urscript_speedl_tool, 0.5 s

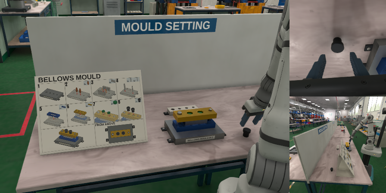R 452 551 922, -9 94 33, -96 0 -27, 52. Base. Camera 622, 1 43 90, 100 -2 0

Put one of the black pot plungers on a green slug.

speedl(in_tool([0.022, 0.000, 0.064, 0.00, 0.00, 0.00]), a=5)
rq_move(135)
set_base([0.000, 0.000, 0.000])
